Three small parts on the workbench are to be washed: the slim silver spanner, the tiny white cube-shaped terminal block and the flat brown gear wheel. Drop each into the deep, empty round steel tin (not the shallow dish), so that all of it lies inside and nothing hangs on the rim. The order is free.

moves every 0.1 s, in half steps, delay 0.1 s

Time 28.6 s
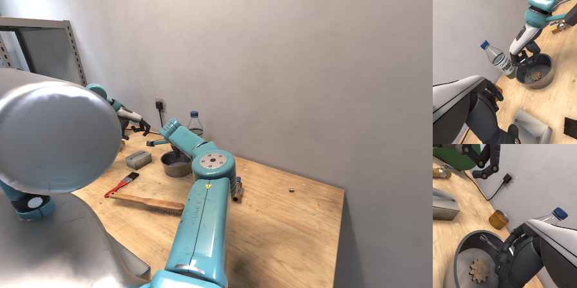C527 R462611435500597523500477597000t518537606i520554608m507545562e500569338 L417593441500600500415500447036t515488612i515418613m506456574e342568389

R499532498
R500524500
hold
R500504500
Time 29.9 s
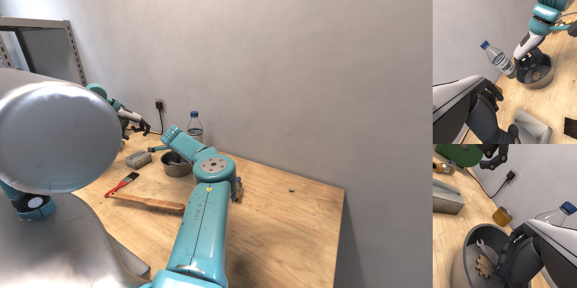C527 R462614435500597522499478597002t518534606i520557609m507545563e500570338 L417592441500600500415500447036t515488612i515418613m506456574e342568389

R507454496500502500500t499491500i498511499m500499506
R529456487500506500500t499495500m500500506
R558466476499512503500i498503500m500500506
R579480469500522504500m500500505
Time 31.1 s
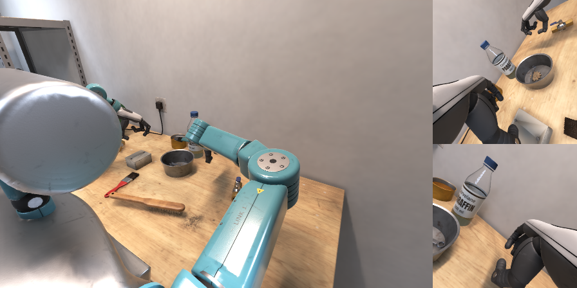C527 R502604418501597523554480582013t517527606i517567608m507543574e530560325 L417592441500600500415500447036t515488612i515418613m506456574e342568389

R566502471499536507500
R565502472499536507500
R566500474499536507500
R566498474499536507500
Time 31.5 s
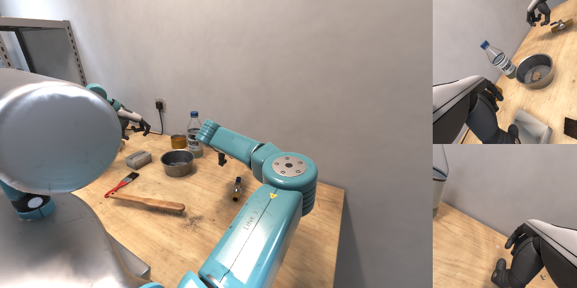C527 R515604413502597523572483567013t517527606i517567608m507543574e534560322 L417592441500600500415500447036t515488612i515418613m506456574e342568389

R565500472499536507500
R565500472499536507500
R567500473499536507500
R567500473499536507500
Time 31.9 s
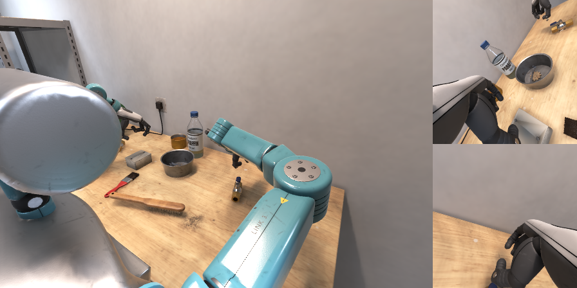C527 R529604407502597522588488545013t517527606i517567608m507543574e538560319 L417592441500600500415500447036t515488612i515418613m506456574e342568389

R568500470499536507500
R570500470499536507500
R574500469499536507500
R578502468499536507500
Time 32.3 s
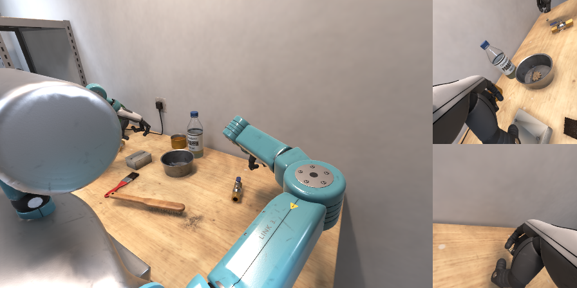C527 R544604400503598522598493519013t517527606i517567608m507543574e542560315 L417592441500600500415500447036t515488612i515418613m506456574e342568389

R581506466498536505500
R578520468500534504500
R569536472500530504500
R544546481500524504500
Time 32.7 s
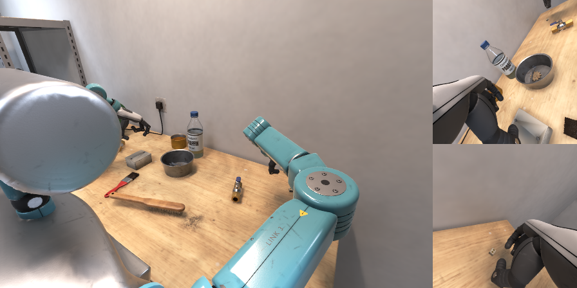C527 R560607393503598521600498494013t517527606i517567608m507543574e545562312 L417592441500600500415500447036t515488612i515418613m506456574e342568389

R520544491499518503500
R504528498
R500508500500502500500
hold
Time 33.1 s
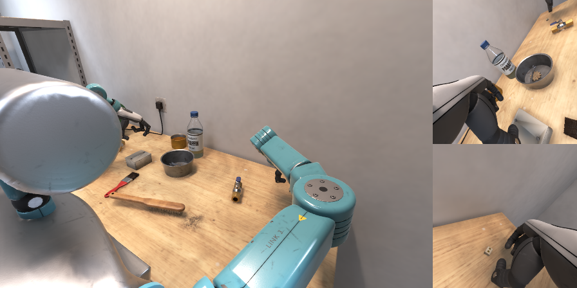C527 R565614391504598520599500483013t517527606i517567608m507543574e545566312 L417592441500600500415500447036t515488612i515418613m506456574e342568389

R500500500
R502502504
R511512512500498500500
R521524523
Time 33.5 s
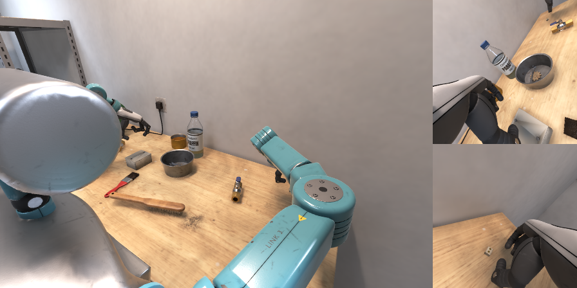C527 R566615392503598520599500484013t517527606i517567608m507543574e545567313 L417592441500600500415500447036t515488612i515418613m506456574e342568389

R524532528502498499500
R522534524502496499500
R516534517
R509532509
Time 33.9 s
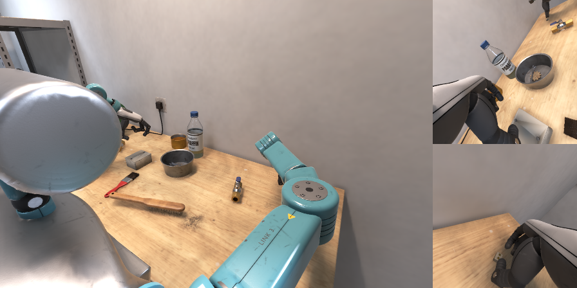C527 R570621396503598520599500486013t517527606i517567608m507543574e542570316 L417592441500600500415500447036t515488612i515418613m506456574e342568389

R503530505
R501524502
R500518500
R500512500
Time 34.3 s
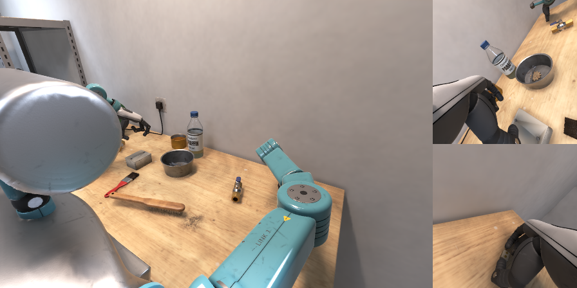C527 R571628397503598521599500486013t517527606i517567608m507543574e541574318 L417592441500600500415500447036t515488612i515418613m506456574e342568389

R500506500
hold
Rt500499501
hold
Rt500502501i500497500
Rt501504500i501495500
hold
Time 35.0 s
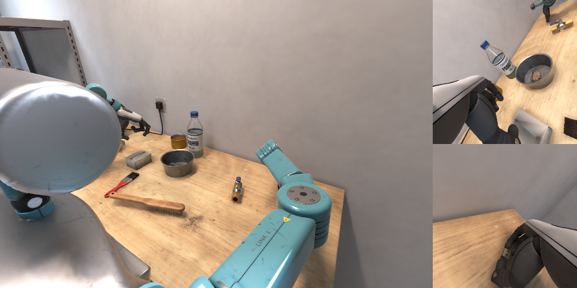C527 R571628397503598521599500486013t517527606i517567608m507543574e541574318 L417592441500600500415500447036t515488612i515418613m506456574e342568389

Rt500504500i500495500
R502502499i500495500
Ri500495500
Rt500499500i500499499
Rt500501499i500498498m500500498
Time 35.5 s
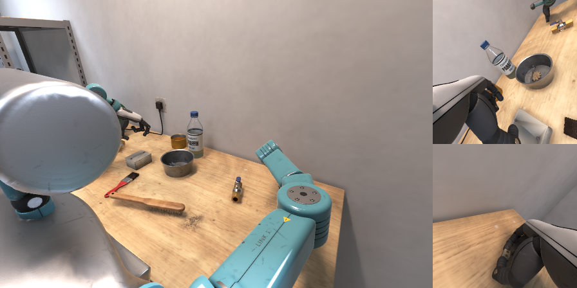C527 R571628397503598521599500486006t517531606i518560608m507543574e541574318 L417592441500600500415500447036t515488612i515418613m506456574e342568389

Rt500504498i501496497m500500497
Rm500500497
Rt500505498i501494498m500500497
Rm500500497
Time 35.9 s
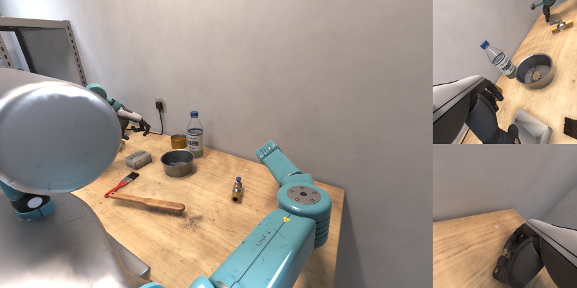C527 R571628397503598521599500486005t518532606i518561607m507543571e541574318 L417592441500600500415500447036t515488612i515418613m506456574e342568389

Rm500500497
Rm500500497
hold
R500500500m500500497
R500496500
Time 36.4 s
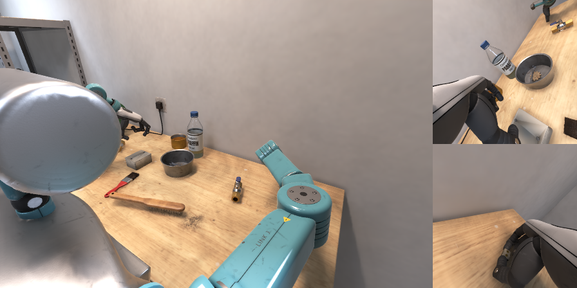C527 R571628397503598521599500486005t518532606i518561608m507543567e541574318 L417592441500600500415500447036t515488612i515418613m506456574e342568389

R500492500t500503498m500500497
R500486500t500501499i501496498m500501498
R500480500t500500499m500501500
R501474502m500501502
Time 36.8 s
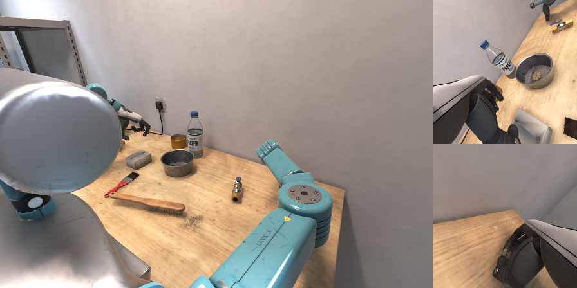C527 R571626397503598521599500486005t518532606i518561608m507544564e541573317 L417592441500600500415500447036t515488612i515418613m506456574e342568389

R500470500
R500464500500496500500m500500502
R500458500499492498500
R496454502499490498500
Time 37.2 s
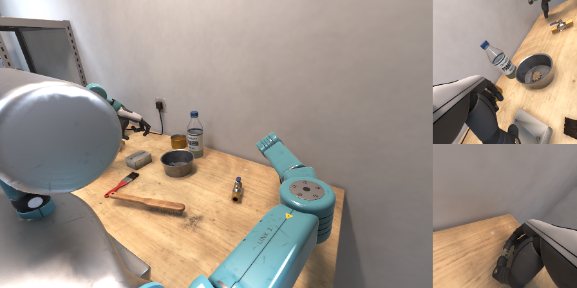C527 R571620397503598521599500487006t518531606i518560608m507544566e542570317 L417592441500600500415500447036t515488612i515418613m506456574e342568389

R490452503499488498500
R482450505501484497500
R469452510500482496500
R454458516500480496500
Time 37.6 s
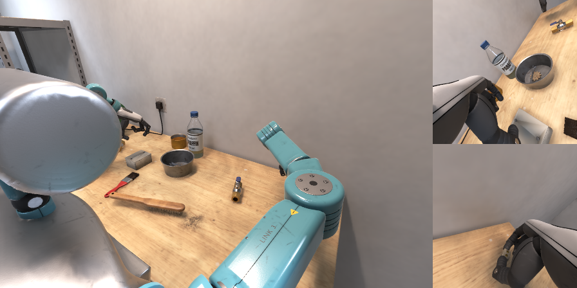C527 R568608398503598521600497498006t518531606i518560608m507544566e543563315 L417592441500600500415500447036t515488612i515418613m506456574e342568389

R441468520500476496500
R437478522500474496500
R433488522500472496500
R427494525500470496500
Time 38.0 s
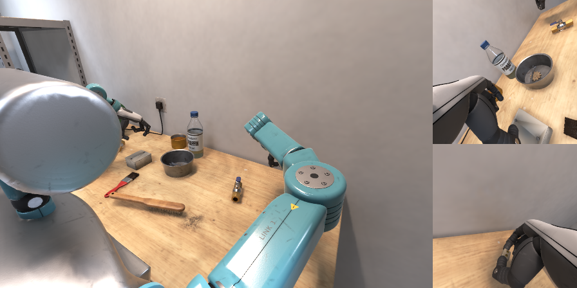C527 R555602403503598521599494516006t518531606i518560608m507544566e541560316 L417592441500600500415500447036t515488612i515418613m506456574e342568389

R426498526499470494500
R425500524501468493500
R423500525501466493500
R421500526501464493500
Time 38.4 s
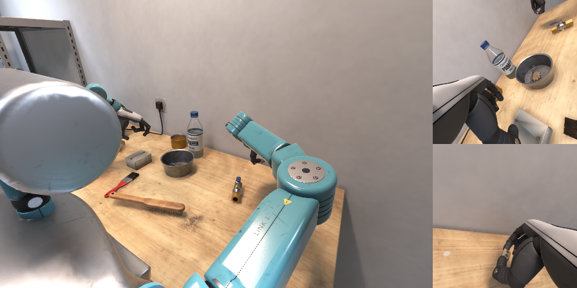C527 R539602408503598522592489538006t518531606i518560608m507544566e538559319 L417592441500600500415500447036t515488612i515418613m506456574e342568389

R419500527499464494500
R421500526499464494500
R421500526501462493500
R421500526501462493500
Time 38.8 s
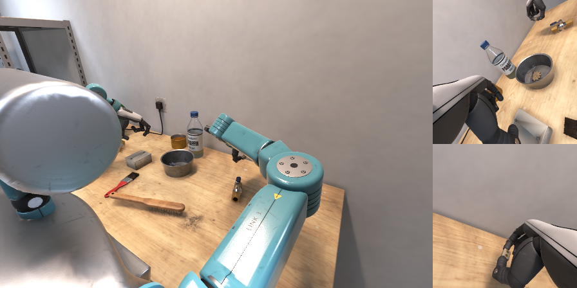C527 R524602413502598522580485559006t518531606i518560608m507544566e535559321 L417592441500600500415500447036t515488612i515418613m506456574e342568389

R421500526501464493500
R421500526501464493500
R421500526499464494500
R418500528499464494500
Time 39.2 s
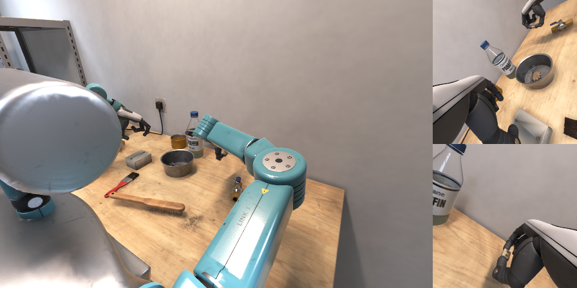C527 R505602420502597522557481580006t518531606i518560608m507544566e528559327 L417592441500600500415500447036t515488612i515418613m506456574e342568389

R416500529501462493500
R411500529501462493500
R410500530502464495500
R403498531502464495500t500501500
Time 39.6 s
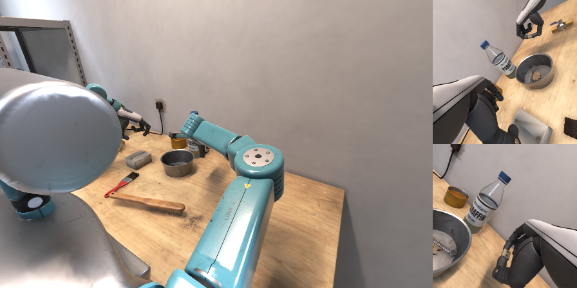C527 R486602426500598522531479593006t518531606i518560608m507544566e518560332 L417592441500600500415500447036t515488612i515418613m506456574e342568389

R402500532501466493500
R410504530501470493500
R423508525500476496500t500502499
R446514518501482497500
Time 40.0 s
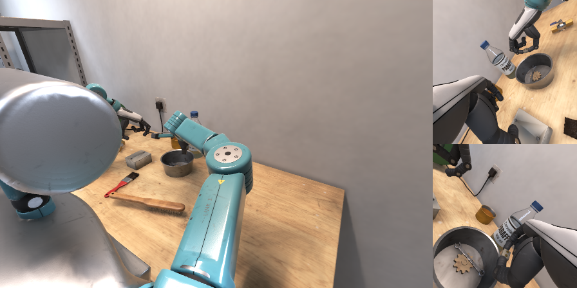C527 R466602433500598522507478597006t518531606i518560608m507544566e503563337 L417592441500600500415500447036t515488612i515418613m506456574e342568389

R465520512502488499500
R485516506t499501499
hold
hold
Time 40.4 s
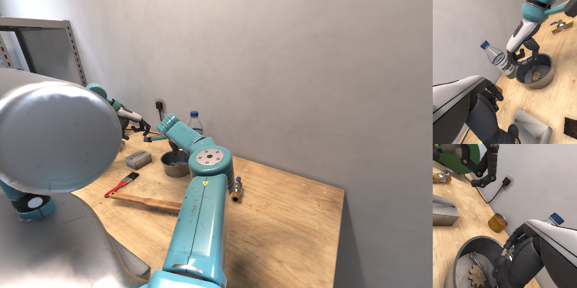C527 R460605435499597522500478597006t518532606i518561608m507544566e499565338 L417592441500600500415500447036t515488612i515418613m506456574e342568389

hold
hold
hold
R500518500
R500534500499500498500
